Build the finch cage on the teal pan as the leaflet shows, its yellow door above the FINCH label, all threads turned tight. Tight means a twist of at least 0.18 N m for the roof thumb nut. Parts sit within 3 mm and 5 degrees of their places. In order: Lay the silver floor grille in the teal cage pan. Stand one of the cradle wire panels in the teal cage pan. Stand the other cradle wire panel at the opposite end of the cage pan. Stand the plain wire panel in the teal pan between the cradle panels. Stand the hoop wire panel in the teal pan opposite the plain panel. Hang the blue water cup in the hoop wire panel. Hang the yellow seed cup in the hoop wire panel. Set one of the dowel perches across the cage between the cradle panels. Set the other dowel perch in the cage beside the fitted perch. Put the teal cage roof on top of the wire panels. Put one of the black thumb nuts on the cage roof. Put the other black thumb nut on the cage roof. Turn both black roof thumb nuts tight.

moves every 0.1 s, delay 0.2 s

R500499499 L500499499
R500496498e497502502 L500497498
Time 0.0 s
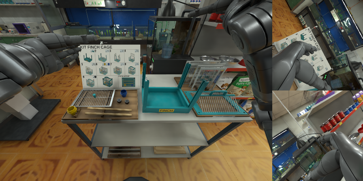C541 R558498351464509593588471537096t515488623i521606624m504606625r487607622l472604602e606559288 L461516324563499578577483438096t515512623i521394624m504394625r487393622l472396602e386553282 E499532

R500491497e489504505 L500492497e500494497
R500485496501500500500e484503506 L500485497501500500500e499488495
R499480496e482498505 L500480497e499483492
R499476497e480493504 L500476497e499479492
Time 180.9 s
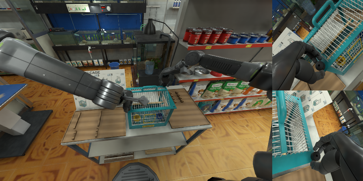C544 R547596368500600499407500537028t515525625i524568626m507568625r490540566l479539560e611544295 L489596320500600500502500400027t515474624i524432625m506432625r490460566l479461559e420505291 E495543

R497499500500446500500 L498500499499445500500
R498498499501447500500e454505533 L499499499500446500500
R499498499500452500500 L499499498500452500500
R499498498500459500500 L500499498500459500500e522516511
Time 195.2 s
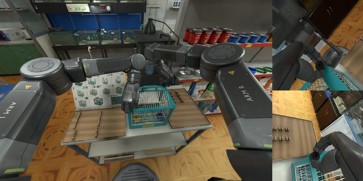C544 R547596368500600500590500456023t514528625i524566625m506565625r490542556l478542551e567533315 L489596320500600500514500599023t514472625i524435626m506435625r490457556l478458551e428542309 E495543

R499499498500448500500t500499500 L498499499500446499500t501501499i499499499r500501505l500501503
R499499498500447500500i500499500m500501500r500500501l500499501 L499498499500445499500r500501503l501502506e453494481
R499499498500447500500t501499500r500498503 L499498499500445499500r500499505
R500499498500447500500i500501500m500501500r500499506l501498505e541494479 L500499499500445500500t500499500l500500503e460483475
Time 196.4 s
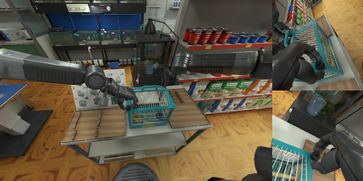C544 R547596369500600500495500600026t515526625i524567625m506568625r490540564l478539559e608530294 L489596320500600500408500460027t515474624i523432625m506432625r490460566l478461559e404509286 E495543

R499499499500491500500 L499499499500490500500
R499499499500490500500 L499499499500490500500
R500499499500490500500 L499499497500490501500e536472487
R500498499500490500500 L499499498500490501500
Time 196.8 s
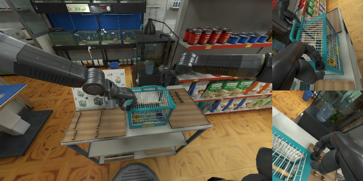C544 R547596369500600500482500598026t515526625i524567625m506568625r490540566l478539559e610532293 L489597321500600500415500448027t515474624i523432625m506432625r490460566l478461559e416497281 E495543

R499498499500491500500 L500499498500490500500e497502502
R498499499500491500500 L499499500500489499500
R498499499500490500500 L498499500500489499500
R499499499500487500500 L498499499500486500500
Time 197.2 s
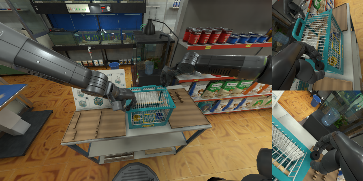C544 R547596369500600500468500595027t515526625i524568625m506568625r490540566l478539559e611533292 L489597320499600500423499436027t515474624i523432625m506432625r490460566l478461559e417495281 E495543

R500499498500477500500 L500499498500477500500
R500499498500468500500 L501498499501468500500
R500499499500463500500e502527505 L501499499501463500500e520500508
R500499500500461500500 L501499499500460500500
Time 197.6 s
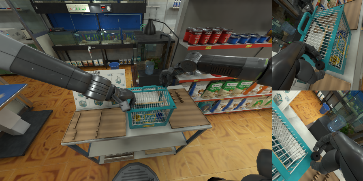C544 R547597369500600500439500579027t515526625i524568625m506568625r490540566l478539559e613537292 L489597320500600500450500414027t515474624i523432625m506432625r490460566l478461559e416500284 E495543

R500500499500459500500 L500499499500458500500e529505515
R499498499500455500500 L499499499500454500500e521522527
R498498499500449500500 L498500499500449500500e525529531
R497499500500446500500 L497500499500446500500
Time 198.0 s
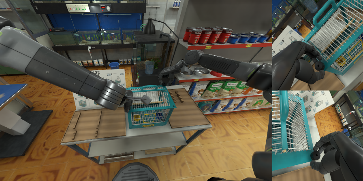C544 R547596369501600500405501531027t515526625i524568625m506568625r490540566l478539559e609546298 L489596321500600500508500400027t515474624i523432625m506432625r490460566l478461559e426503291 E495543

R498499500500447501500 L499499499500446500500
R500498498500451500500 L500499498500450501500
R500498498500457500500 L500499498500457501500e524515511
R499498498500468499500 L499499499500468500500e510522514
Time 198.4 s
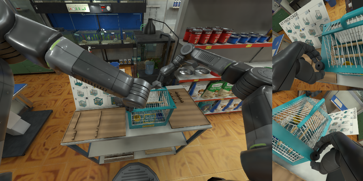C544 R547596369499600500406499465027t515526625i524568625m506568625r490540566l478539559e592550310 L489596320501600500570500428027t515474624i523432625m506432625r490460566l478461559e441509297 E495543

R498499498500479499500t500502500i500499500m500499500 L498500499500478500500m500501500
R499498499501488498500t500506500i500495500m500495500 L498500499500488500500t500496500i500504500m500505500e502512507
R500499499501494499500 L500499499500494500500m500505500
R500498498500497499500t500503500i500495500m500495500 L500499499t500496500m500505500e498508504
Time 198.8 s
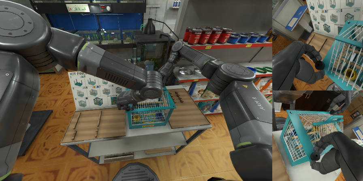C544 R547596369499600500428499430025t515527625i524567625m506567625r490540566l478539559e580550315 L489597320500600500593500463027t515474624i523432625m506433625r490460566l478461559e444516301 E495543

R500499498t500500499i500499500m500495500 Lt500499500i500504500m500501499
Rt501506498i499498499m500498499 Lt501498500i500501500m500503499
Rt501511497i499496498m500498498r500501498l500500498 Lt501493498i500502499m500505498r500500498l501500499
R500499499500511500500t501515496i499494498m500496497r500500497l501500497 L500499499500511500500t501488497i499504499m500506498r500500497l501500497
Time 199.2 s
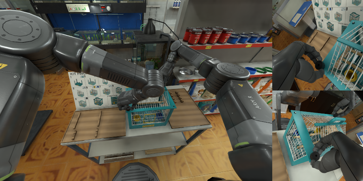C544 R547596369500600500431500427020t515528624i524564626m506562626r490540566l478539559e579550316 L489596320500600500594500466021t515471625i524436625m506436625r490460566l478461559e443517302 E495543

R500499498501527500500t501513497e533498489 L499499499500527500500t501489497i499504499
R500499498501541500500r500500497l501501497 L499499499500541500500i499505499m500506498r500500497
R499499497500549500500r500500497 L499499498500550500500r500500497l501499498
R499499498500553500500t503512497l500500498e551494468 L499499499500555499500l501499498
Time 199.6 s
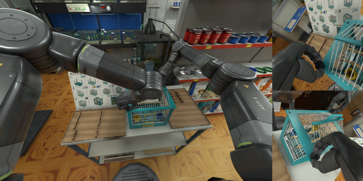C544 R548595369500600500415500447018t514531624i524564625m506563625r490540563l479539557e591548310 L489595320500600500582500443018t515470624i523436625m506437625r490460563l479461556e438515300 E495543

R498499498501556500500t504512497r500500497l500500498 L498499499500556499500r500500497l500500498
R498499498501553500500 L498499499500553499500l500500498
R498499498501548501500r500501497l500501498e525482474 L498499499501549500500r500499497l500500498
R498499498501544501500 L499499499501545500500
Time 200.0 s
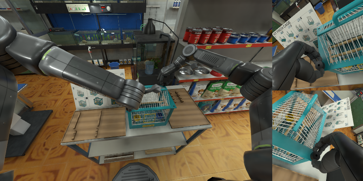C544 R548597369501600500402501521018t514530624i524563625m506563625r490540560l479540554e609547298 L489597320500600499518499402018t516470624i523436625m506437625r490460560l479460554e418517298 E495543

R498499498501541500500 L499499499500541500500l500499498e462511486
R498499498500539500500r499501498l500501499 L499499499500539500500t499489497r499499498
R498499498500538500500 L499499499500538500500
R498499498501536500500e496490502 L498499498500536500500e480506489
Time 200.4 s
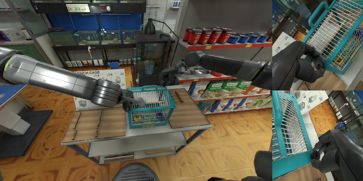C544 R548596369500600500433500574018t514530624i524563625m506563625r490541558l479541552e613538292 L489596320500600500456500410018t516470624i523436625m507437625r490459557l479459552e402522292 E495543

R498499498501534499500e495502506 L498499498500534499500r500498499l500499500
R498499499501533499500t504512497r500502499e494510510 L499499499500533499500
R498499500501533499500 L499499500500534500500
R498499500500532500500 L500499500501534500500e492533508
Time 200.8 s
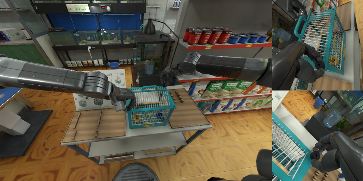C544 R548596368500600500478500597018t514531624i524564625m506563625r490542556l478542551e612537293 L489597320500600500418500443018t515470624i523436625m507437625r490457556l478458551e395525289 E495543

R498499500500532500500 L499499500500534499500e493546511
R498499500500537499500 L499499500500538500500e500555515
R498498500500545499500 L499499500500546500500
R498498500500551499500e458494527 L499499499500552500500
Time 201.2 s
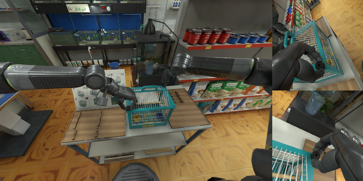C544 R547597369499600500532501595018t515531624i524564625m506563625r490543556l478542551e604535300 L489597321500600500400500496018t515470624i523436625m507438625r490457556l478458551e393542294 E495543

R499499500500554499500e452491526 L500499499500555500500
R499498499500555498500 L500499498501557500500
R500498499500556498500e453502521 L500499498501558500500
R500499499500556499500e453500517 L501499499500557500500e550498519
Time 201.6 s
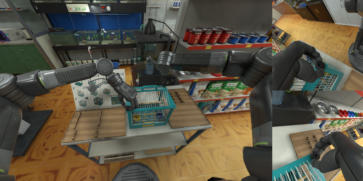C544 R547597369499600500583501556018t515530624i524564625m506563625r490543556l478542551e587533310 L489597321500600500419500559018t515470624i523436625m507437625r490457556l478458551e407552303 E495543

R500499499500555499500e453496512 L501499499500556501500
R500498499500552499500e458502510 L501499498501553501500e544488512
R500498499500546499500 L501499498501547501500e538476506
R500498499500535500500 L500499498500536501500e529471502
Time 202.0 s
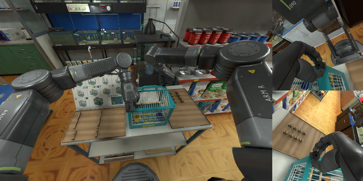C544 R547597369500600500596500470018t515530624i524564625m506563625r490543556l478542551e569533315 L489597320501600500498500600018t515470624i523436625m507437625r490457556l478458551e426550309 E495543

R500498499500518500500 L500499499500518501500
L499499499501505500500
hold
hold
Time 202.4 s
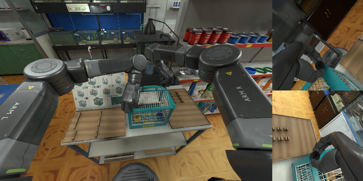C544 R547597369500600500581500442018t515530624i524564625m506563625r490543556l478542551e564536317 L489597320500600500530500595018t515470624i523436625m507437625r490457556l478458551e433543309 E495543

R500498498500499500500t501507498i499497499m500498499 L499499499500499500500t499494498i500503499m500503499
R500498498500498500500t500501500i500499500m500499500 L499499499500498500500t500499500i500501500m500501500
R500498499500498500500t500499500i500501500m500501500 L499499498500498500500t500501500i500499500m500499500
R499498499500497500500t500499500i500502500m500502500 L499499498500496500500t500502500i500498500m500498500
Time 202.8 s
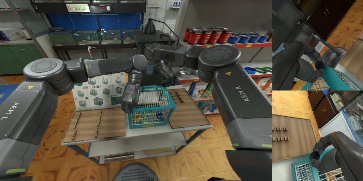C544 R547597369500600500582500443018t515530624i524564625m506563625r490543556l478542551e564536317 L489597320500600500529500596019t515470624i524436625m507437625r490457556l478458551e433543309 E495543

R499499499500486500500t500498500i500502500m500503500 L499499499500485500500t500502500i500497500m500497500e492500499
R499499498500472500500t500497500i500503500m500503500 L499499499500471500500t500502500i500497500m500497500
R499498498500459500500 L498499499501459500500i500499500e470499494
R499498498500451500500i500501500r500499502l500499501e527480488 L498499499501450500500m500498500r500501502l500500502
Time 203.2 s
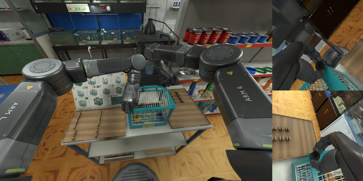C544 R547597369500600500590500456023t515528625i524566625m506566625r490543556l478542551e567534316 L489597320500600500514500599024t515473624i524433625m507434626r490457556l478458551e429543309 E495543

R499499498500447500500r500498504l501498503 L498499499500446500500r500502506l501502505
R499499498500447500500r500496505l501497504 L499499498500445499500r500502504l500501503e454495482
R500499498500447500500m500501500r500498506l501499505 L499499499500445499500i500499500r500503504l501502505
R501499498500447501500r500500504e542494479 L500498499500445499500r500502504l500500503e460483475
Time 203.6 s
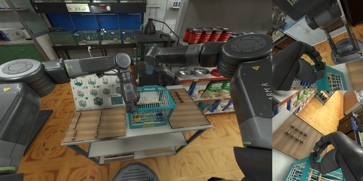C544 R547597369500600500594500534027t515526625i524568625m506567625r490541559l479540554e581527310 L489597320499600500437499578027t515474624i524433625m507432626r490459560l478459555e411541304 E495543

R500499499500447501500r500501503l500500503 L500499499501445499500l500500502
R500499499500448500500r500500502 L500498498501447500500l500500502e478464474
R501500498500455500500r500500502l500500502 L500498498500454499500r500500502
R501499499500463500500e528508482 L501498499500461499500r500499501e505453481
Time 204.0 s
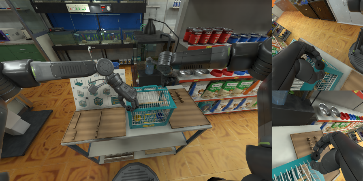C544 R547596369500600500543500590027t515526625i524568625m506568625r490541564l479539558e599527301 L489597321499600500400499509027t515474624i524432625m507432626r490461564l478460558e398531293 E495543

R501499500500467501500r500500501 L501499499500465500500r500499501
R500499500500475501500 L500499499500474500500r500499501l501501501
R501500499500484500500 L500499498500484500500
R500499499500490500500 L500499499500489500500e526469490
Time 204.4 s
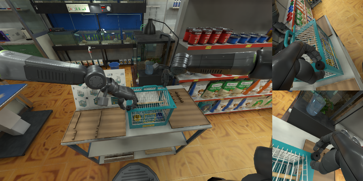C544 R547596369500600500499500600027t515526625i524568625m506568625r490540565l478539559e608530295 L489597321500600500407500464027t515474624i524432625m507432626r490460565l478460559e403511286 E495543

R499498499500492500500 L499499499500491500500
R499498499500491500500 L499499499501491500500e537467487
R499499499500491500500 L499499498501491500500
R500499499500491500500 L498499497500491500500e529478489
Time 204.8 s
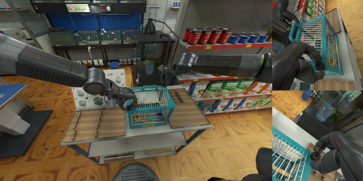C544 R547596369500600500482500598027t515526625i524568625m506568625r490540565l478539559e610532293 L489597321500600500415500448027t515474624i524432625m507432626r490460566l479461560e415498282 E495543

R500499498500491500500 L499499498499491500500e506496497
R498499499500491500500 L499500500500490500500e490507504
R497499500500491500500 L498499500500490500500
R499499500500492500500 L499498500500490499500
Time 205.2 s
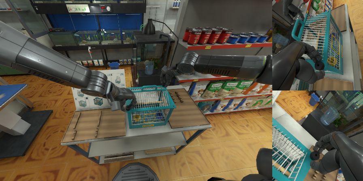C544 R547596369500600500470500595027t515526625i524568625m506568625r490540565l478539559e610533293 L489597321499600499421499439027t515474624i524432625m507432626r490460566l479461560e420494279 E495543

R500499498500490500500e503502498 L500499499500489500500
R500499498500480500500 L500499498500479500500
R499498498500469500500 L500499498501469500500
R499499499500464501500e504528505 L500499499501463500500e515503510
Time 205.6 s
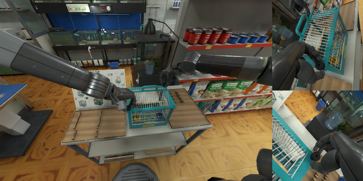C544 R548597369500600500456500590027t515526625i524568625m506568625r490540565l478539559e613535292 L489597321500600499433499426027t515474624i524432625m507432626r490460566l479461560e416498282 E495543

R500499499500461500500 L500499500500460500500
R501500499500459500500 L500499499500459500500e523508517
R499498499500455500500 L500499499500455500500e518525528
R498498500500451500500 L498500499500450500500e525526529
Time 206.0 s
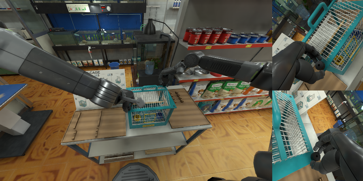C544 R548597369500600500413500549027t515526625i524568625m506568625r490540565l478539559e611545295 L489597321500600500488500401027t515474624i524432625m507432626r490460566l479461560e423500288 E495543

R497498500500447500500 L497500499500446500500
R498499499500446500500 L499499499500446501500
R500499498500449500500 L500499498500449501500
R500498498500456500500 L500499498500455500500e527513509
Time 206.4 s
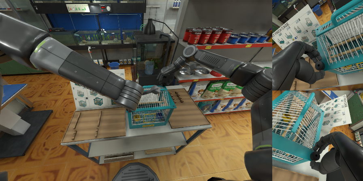C544 R547597369500600500403500478027t515526625i524568625m506568625r490540565l478539559e598550307 L489597320500600500559500420027t515474624i524432625m507432626r490460566l479461560e437508296 E495543

R499498499500466500500 L499499499500466500500e512521513
R498499499500477499500 L498499499500477500500e502523514
R498499499500486498500t500506500i500495500m500496500 L498500499500486500500t500495500i500505500m500506500
R500499498501493499500 L499500499500493500500e501509505
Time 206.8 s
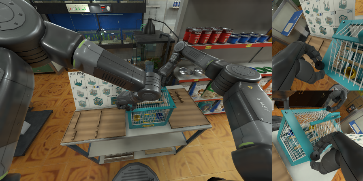C544 R547597369498600500424499435027t515526625i524568625m506568625r490540565l478539559e580550315 L489596320500600500590500457027t515474624i524432625m507432626r490460566l479461560e443515301 E495543

R501498498501497499500t500506500i500495500m500496501 L500499499500497500500t500495500i500505500m500506500
R501498498500499499500t500500499i500497500m500496500 Lt500500499m500501499
Ri500499499m500498500 Lt501496499m500504498l500500499
Rt501507498i499496499 Lt501491497i499504498m499506497r500500497l500500498
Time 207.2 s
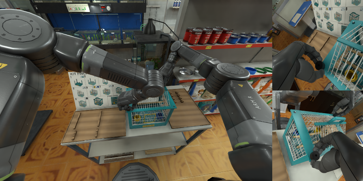C544 R547597369500600500431500427020t515529625i524564626m506564626r490540565l478539559e578550316 L489597320500600500594500467020t515471625i524435626m507436626r490460566l479461560e444517302 E495543

R499499498500508500500t501513497i499495498m500498498r500500498l501500498 L499499499500509500500t501487497i499505498m499507498l501500497
R499499498501523500500t501516497i499493499m500496498r500500497e529498491 L499499499500524500500m499506498r500500497
R499499498501538500500i499494498l501500497 L499498498500539500500m500505498r500500497l501500497
R499499497500548500500r500500497 L498498498501549500500t501489497r500500497
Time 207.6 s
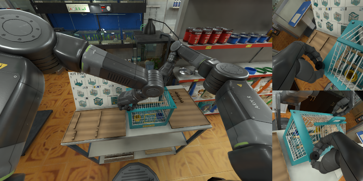C544 R548597369500600500425500433019t514530624i524563625m506563625r490540565l479539559e584550314 L490597320500600500591500458018t515470624i523437625m506438625r490460564l479461558e442516301 E495543

R498499498500554500500t503513496m499495498r500500497l500500498e553497468 L498499499501554500500r500500497l500500498e461494492
R498499498500555500500t504513496l500500498 L498499499500555500500i499506499r500500497l500500498
R498499498501553500500r500500497l500500498 L498499499500554500500e449503489
R497499498501549500500e528482472 L498499499500549499500r500499497l500499498
